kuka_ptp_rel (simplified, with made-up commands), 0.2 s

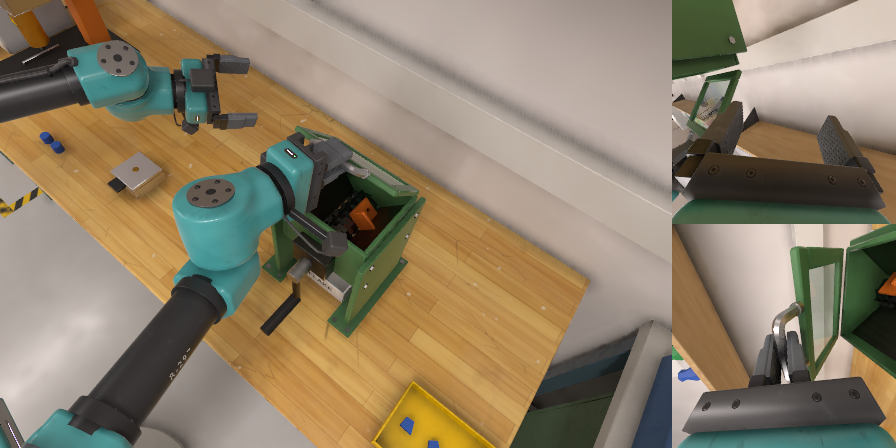R joints -19 34 79 -119 24 14, 833 -82 455, 98 1 -18, -18 -3 -98, 12. L joints -10 36 61 40 17 -84, 859 175 376, 88 -44 -20, 48 79 37, 92. Camera 568 -329 879, 39 34 -86, 73 -68 6

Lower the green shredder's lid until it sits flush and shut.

R: PTP_REL {A1 -0.08, A2 -2.49, A3 6.60, A4 1.91, A5 1.06, A6 -0.66}
R: GRIP(0.0)
